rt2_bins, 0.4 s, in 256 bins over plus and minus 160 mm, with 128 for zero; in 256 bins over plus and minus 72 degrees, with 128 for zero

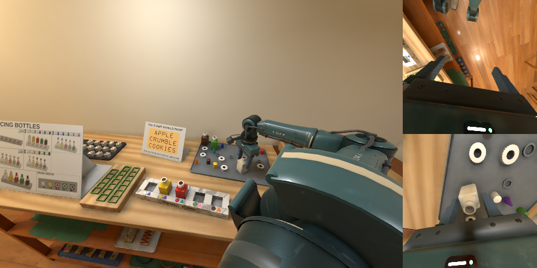R 264 -566 63, 0 0 -100, 88 -47 0, 54. L 317 156 280, 0 0 -100, 0 100 0, 110. Base. Head -48 31. Camera 90 -67 520, 57 -63 -52, -74 -67 0

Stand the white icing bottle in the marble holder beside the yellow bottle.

0 128 128 123 128 128 128 129 128 128 128 128 128 128 0 128 128 128 128 128
